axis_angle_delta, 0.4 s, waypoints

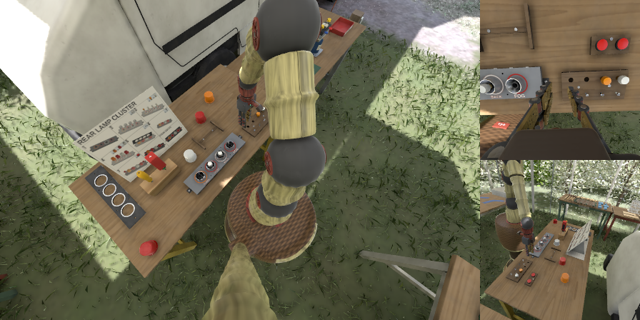R 457 -214 111, -1 1 -100, 23 -97 -1, 34. Base. Camera 23 154 895, 31 -24 -92, -60 -80 0

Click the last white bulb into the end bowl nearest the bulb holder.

position: 4.0 -16.3 -0.9; rotation: -1.00 -0.03 0.05 0.7
base: 0.0 0.0 0.0
